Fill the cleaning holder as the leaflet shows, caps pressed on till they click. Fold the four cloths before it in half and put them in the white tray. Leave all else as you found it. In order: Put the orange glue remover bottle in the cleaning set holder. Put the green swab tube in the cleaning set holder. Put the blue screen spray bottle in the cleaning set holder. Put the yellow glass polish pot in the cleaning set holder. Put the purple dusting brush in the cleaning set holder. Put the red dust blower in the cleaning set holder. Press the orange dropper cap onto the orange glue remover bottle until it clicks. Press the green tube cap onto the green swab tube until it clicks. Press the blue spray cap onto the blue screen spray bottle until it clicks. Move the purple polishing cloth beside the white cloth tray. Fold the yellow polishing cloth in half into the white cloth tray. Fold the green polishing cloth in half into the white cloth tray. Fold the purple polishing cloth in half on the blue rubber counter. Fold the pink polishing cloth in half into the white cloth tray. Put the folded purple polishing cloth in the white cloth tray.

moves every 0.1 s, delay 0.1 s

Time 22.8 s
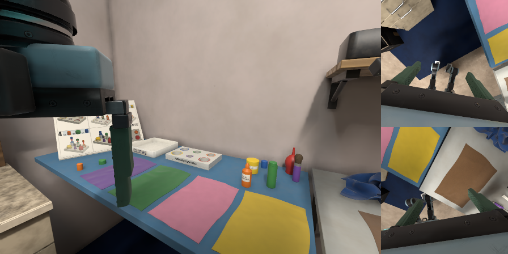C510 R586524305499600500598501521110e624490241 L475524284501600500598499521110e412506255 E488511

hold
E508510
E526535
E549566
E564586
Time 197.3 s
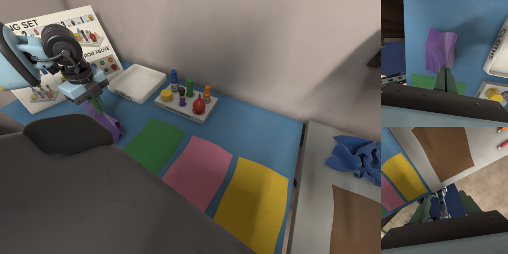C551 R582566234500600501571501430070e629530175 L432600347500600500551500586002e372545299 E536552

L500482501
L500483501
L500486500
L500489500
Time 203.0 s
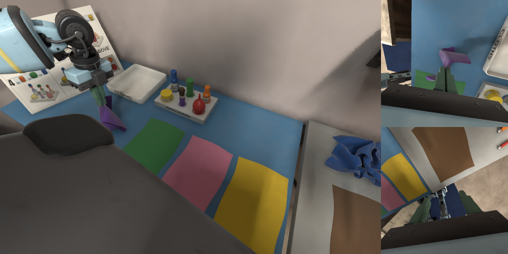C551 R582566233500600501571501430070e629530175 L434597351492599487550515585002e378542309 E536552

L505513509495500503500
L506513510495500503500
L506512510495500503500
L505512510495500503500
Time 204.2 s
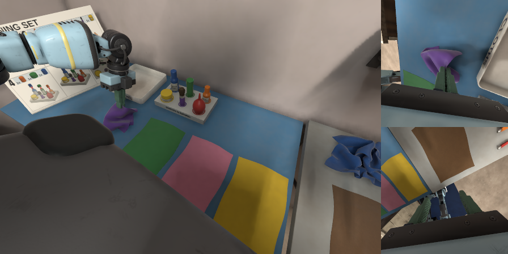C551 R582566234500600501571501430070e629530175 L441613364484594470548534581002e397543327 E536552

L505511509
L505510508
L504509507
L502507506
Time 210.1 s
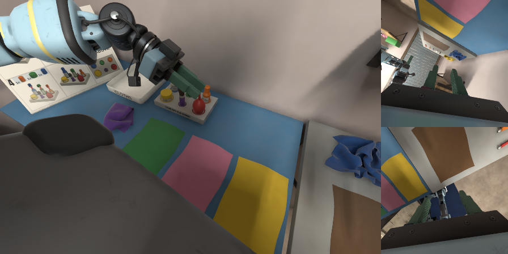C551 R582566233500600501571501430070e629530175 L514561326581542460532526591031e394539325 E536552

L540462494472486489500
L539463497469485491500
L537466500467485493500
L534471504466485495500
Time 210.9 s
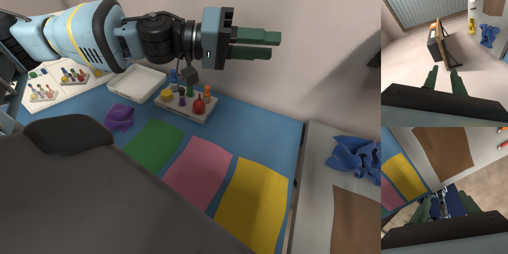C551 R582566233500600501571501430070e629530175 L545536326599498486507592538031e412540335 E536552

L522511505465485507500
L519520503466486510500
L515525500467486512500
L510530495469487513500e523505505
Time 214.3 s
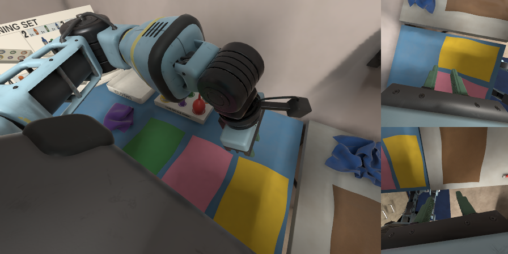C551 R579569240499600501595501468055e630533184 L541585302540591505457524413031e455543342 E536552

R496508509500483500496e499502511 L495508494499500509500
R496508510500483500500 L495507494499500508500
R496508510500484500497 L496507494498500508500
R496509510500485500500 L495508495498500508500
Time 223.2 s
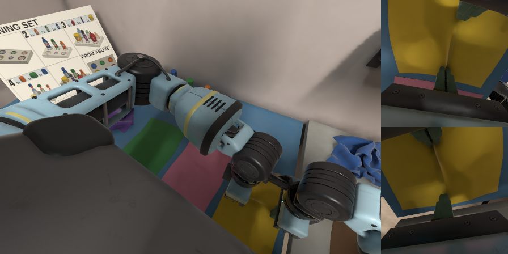C551 R561626273500600500548500588000e617564222 L536625288500600500452499412002e474560335 E536552

R500497501
R500497501500500500516
R500497500
R500497500500500500524
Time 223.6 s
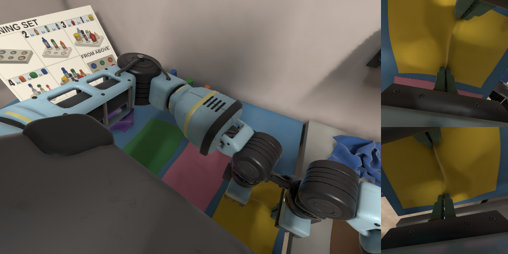C551 R561625273500600500548500588005e618563222 L536625288500600500452499412002e474560335 E536552

hold
R500499500
hold
R500500500500500500505
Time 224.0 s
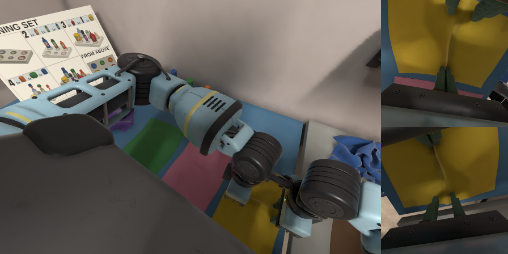C551 R561624273500600500548500588029e618563222 L536625288500600500452499412002e474560335 E536552

hold
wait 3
R500501500
R500502500
R500502500
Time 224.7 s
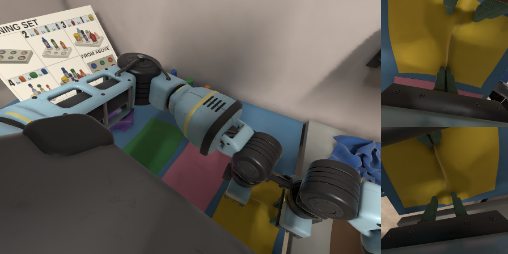C551 R561624273500600500548500588034e618563222 L536625288500600500452499412002e474560335 E536552

R500503501
R500503501
R501503501
R501503501
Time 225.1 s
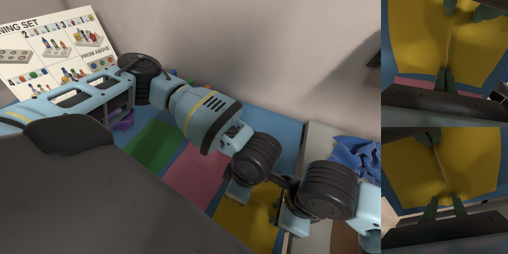C551 R561625273500600500548500588034e617564222 L536625288500600500452499412002e474560335 E536552

R501503500
R500503500
hold
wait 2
R500502500500500500494
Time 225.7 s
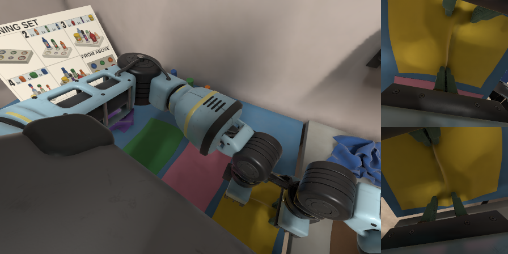C551 R561626274500600500548500588034e617564222 L536625288500600500452500412002e474560335 E536552

hold
hold
hold
R501502501500500500496
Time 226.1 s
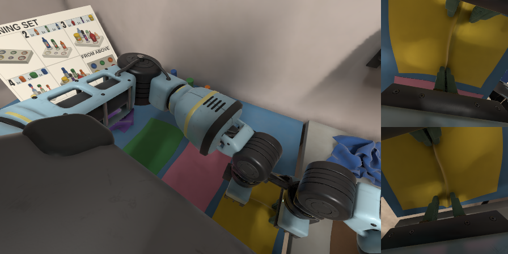C551 R561626273500600500548500588028e617564222 L536625288500600500452500412002e474560335 E536552

hold
hold
hold
R501502501501500500495
hold
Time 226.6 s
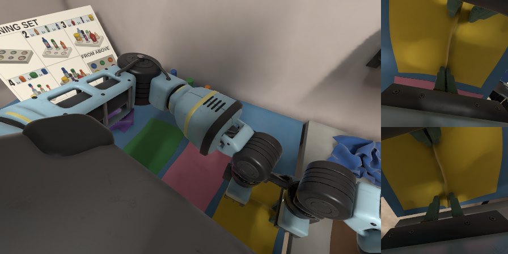C551 R561626274500600499548500588024e617564222 L536625288500600500452500412002e474560335 E536552

hold
hold
R500502501500500500496
hold
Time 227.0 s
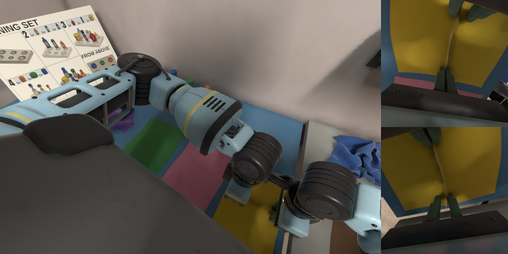C551 R561626274500600500548500588016e618564222 L536625288500600500452500412002e474560335 E536552

hold
hold
R501502501500500500495
hold
hold
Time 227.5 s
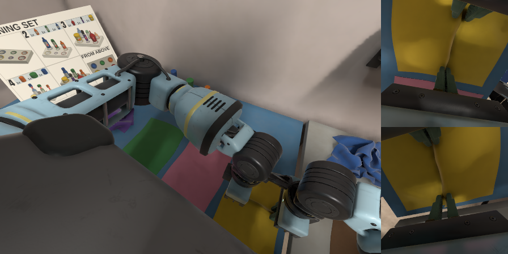C551 R561626274500600500547500588012e617564222 L536625288500600500452500412002e474560335 E536552

hold
R501502500500500500497
R501502500500500500497
R500502500
hold
R500502500500500500497
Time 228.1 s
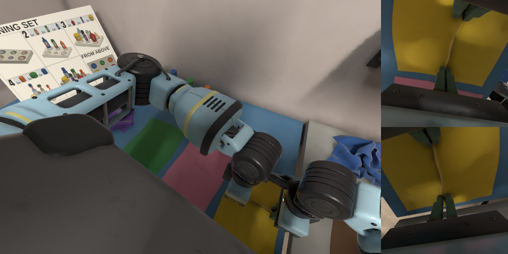C551 R561626274500600500547500588008e617564222 L536625288500600500452500412002e474560335 E536552

hold
R500502500500500500504
hold
R500502499500500500495
hold
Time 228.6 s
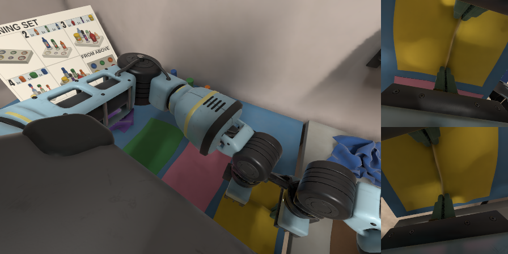C551 R561626274500600500548500588003e617564222 L536625288500600500452500412002e474560335 E536552

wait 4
R500501500 L500501500
R500500500 L500499500
R500496499 L500496501
R500493499 L500493500
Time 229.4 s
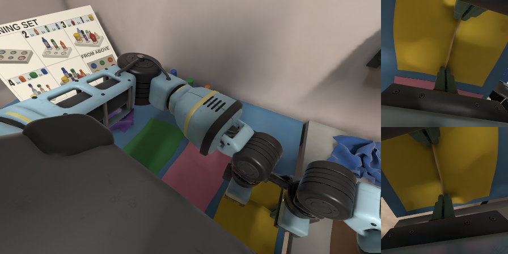C551 R561626274500600500548500588002e617564222 L536625288500600500452500412002e474560335 E536552

R500489500 L499489500
R500487500 L500486500
R500485500 L500485500e501488502
R500484500 L500485500
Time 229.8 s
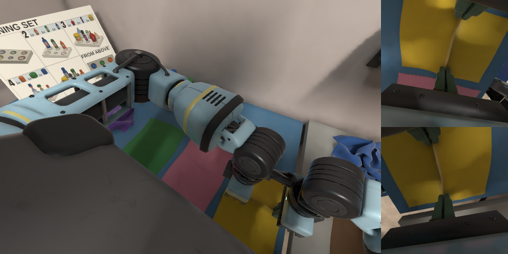C551 R561622273500600500548500588002e618562222 L536620288500600500452500412002e474558335 E536552

R500484500 L500484500
R500484500 L500483500
R500482500 L500482500
R500481500 L500481500
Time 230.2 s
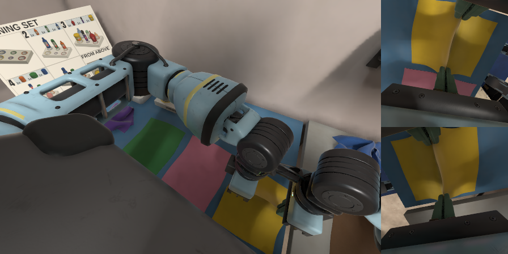C551 R561615274500600500548500588002e618559222 L535614288500600500452500412002e475553336 E536552

R500481500e502487502 L500481500
R500480500 L500480500
R500480500 L500480500
R500480500 L500480500
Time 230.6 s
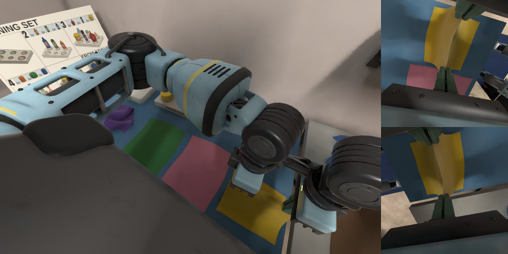C551 R561606274500600500548500588002e619554223 L535605288500600500452500412002e475549336 E536552

R500480500 L500480500
R499480501 L499479501
R494478503 L494478503
R489477506 L489478506
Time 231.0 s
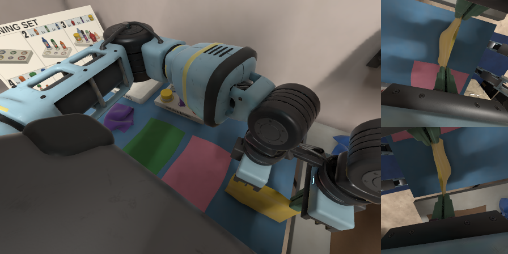C551 R561598274500600500548500588002e619549224 L535597288500600500452500412002e475544337 E536552

R484480509 L484481509e481486507
R481486510 L481485510
R480491510 L480490510
R480495511 L480495510
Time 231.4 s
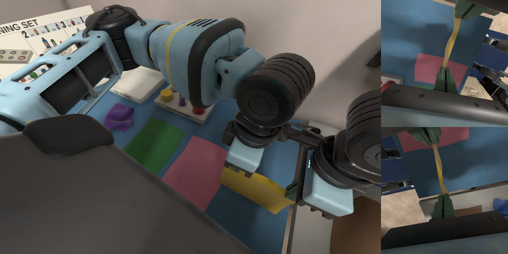C551 R554589277500600500548500588002e615545231 L529588292500600500452500412002e468539339 E536552

R479497511 L480498511
R478498512e484495519 L478498513
R477498513e483494519 L476498513
R475498514 L475498513
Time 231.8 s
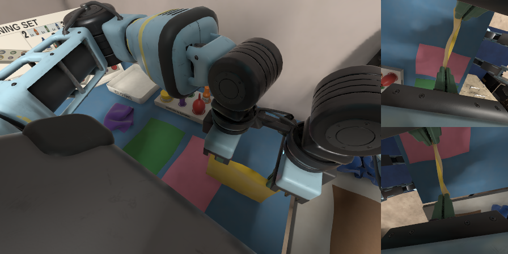C551 R545587282500600500548500588002e609543240 L520586297500600500452500412002e457539341 E536552

R474499514 L474499514
R474499514 L474499514
R477499512 L477499512
R481500510 L481499510
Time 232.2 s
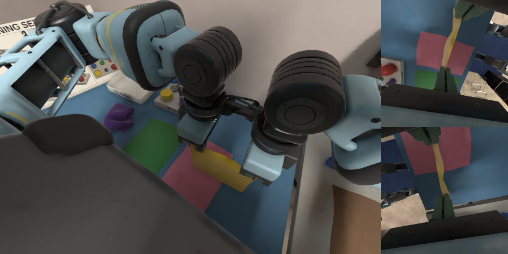C551 R534586288500600500548500588002e599542249 L509585303500600500452500412002e443539342 E536552

R487500507 L487500507
R492500504 L492500505
R497500502
L499500501
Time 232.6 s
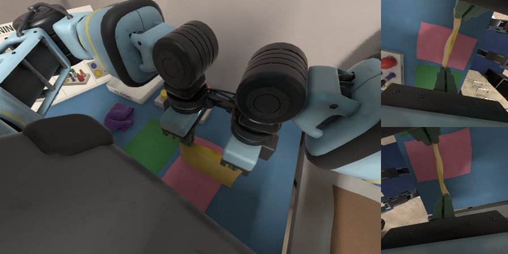C551 R528586291500600500548500588002e594542253 L503585306500600500452500412002e435539342 E536552

R500500500
hold
hold
hold
hold
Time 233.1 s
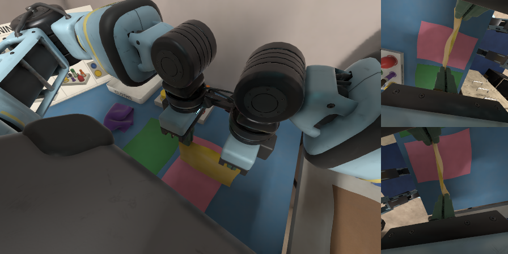C551 R528586292500600500548500588002e593542253 L502585306500600500452500412002e434540342 E536552

hold
B500504503
B500511507
L499501501500500499500 B500518512
L498501501 B499524516
B498529519
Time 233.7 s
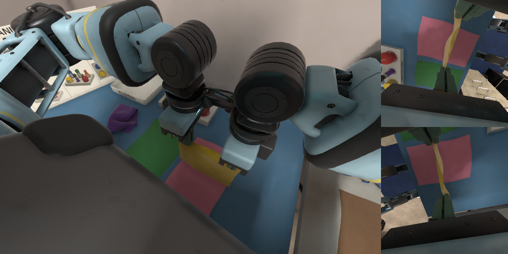C551 R527586292500600500548500588002e593542253 L502585306500600500452500412002e434540342 E536552

B498532520
B499533521
B499531521
B499529520
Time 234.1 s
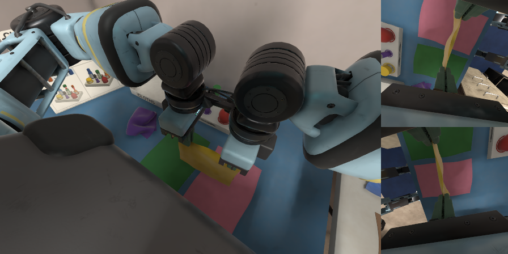C551 R528586292500600500548500588002e594542253 L502585306500600500452500412002e434540342 E536552

B499524517
B499519513
B499512508
B500505504
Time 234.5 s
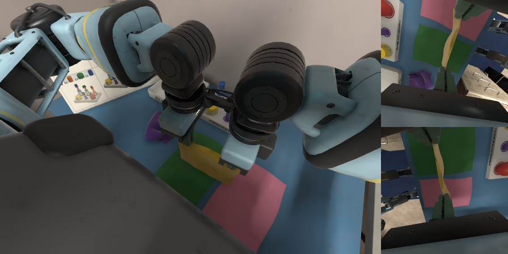C551 R528586292501600500548500588002e593542254 L502585306501600500452500412002e433540342 E536552

B504501508
B511500521
B519501537
B527503551
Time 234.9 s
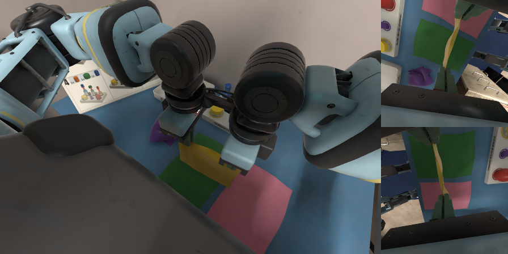C551 R528586292500600500548500588002e594542256 L502585306500600500452500412002e433540342 E536552

B532505561
B535506568
B536505571
B536505570
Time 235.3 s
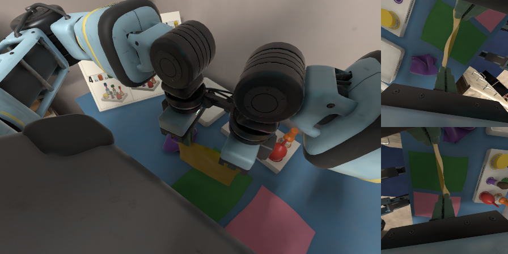C551 R528586292500600500548500588002e593542253 L502585306500600500452500412002e434540342 E536552

B533505565
B530504558
B524503547
B516502533
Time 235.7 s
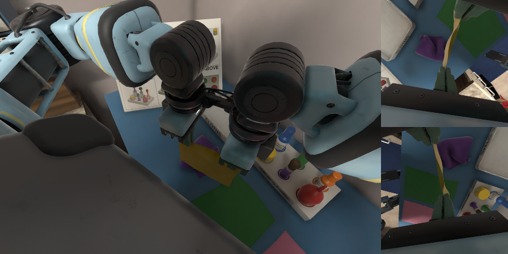C551 R528586292500600500548500588002e593542256 L502585306500600500452500412002e432540342 E536552

B508501517
hold
hold
hold
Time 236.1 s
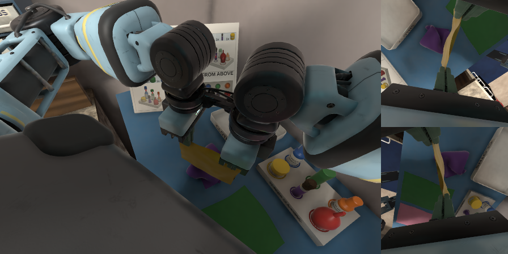C551 R528586292500600500548500588002e593542253 L502585306500600500452500412002e434540341 E536552

hold
L500500501
hold
hold
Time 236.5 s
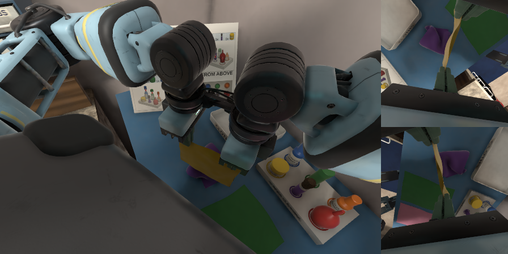C551 R528586292500600500548500588002e593542253 L502585306500600500452500412002e434540341 E536552

hold
hold
hold
hold
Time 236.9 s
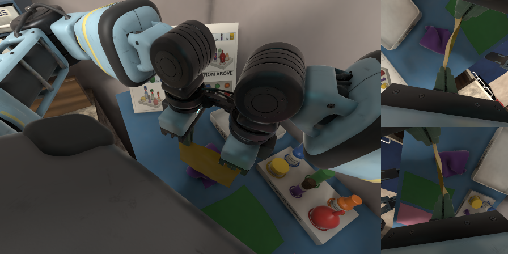C551 R528586292500600500548500588002e593542253 L502585306500600500452500412002e434540342 E536552

hold
hold
hold
hold
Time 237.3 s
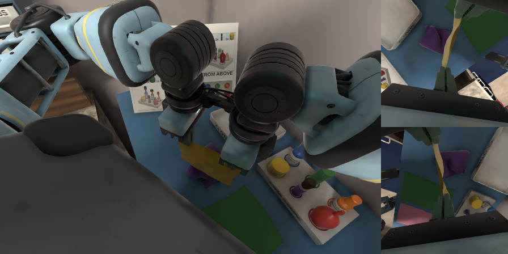C551 R528586292500600500548500588002e593542253 L502585306500600500452500412002e434540342 E536552

hold
hold
hold
hold
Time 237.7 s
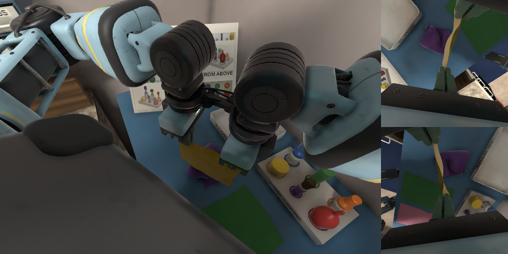C551 R528586292500600500548500588002e593542253 L502585306500600500452500412002e434540342 E536552

hold
hold
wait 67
R501500503500501500500 L501500503500501500500
R503499506501502500500 L503500507501502500500
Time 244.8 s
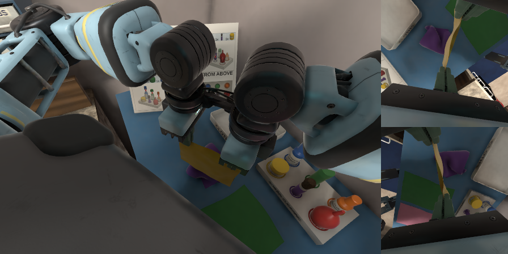C551 R528586292500600500548500588002e594542253 L502585306500600500452500412002e434540342 E536552

R505499511502505499500 L507499513501504499500
R508499516502507498500 L510499519502506499500
R511499521503509498500 L513499525503507498500
R514498526504511498500 L516499530504508498500
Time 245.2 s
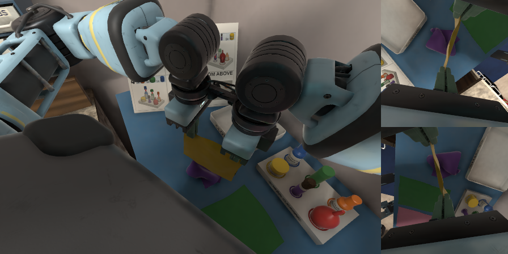C551 R530586297502600502555497583002e593541254 L506585313501600502445502416002e434540342 E536552

R516498527504511497500 L519498532504509498500
R517499527504511497500 L520498532504510497500
R518499527504511497500 L521499532504510497500e506498501
R519499527504511496500 L522499531504510497500
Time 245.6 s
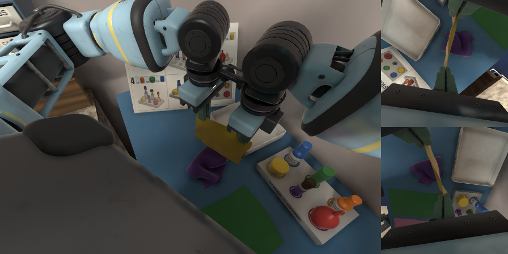C551 R538585309507600507568490573002e592540254 L514584327506600506434508425002e436541342 E536552

R520500527504511496500 L523499530504509497500
R521500527505511496500e495495503 L524500530504509496500
R522501527505511495500e493493504 L526500531504510496500
R523501527504511494500 L527500531505510495500
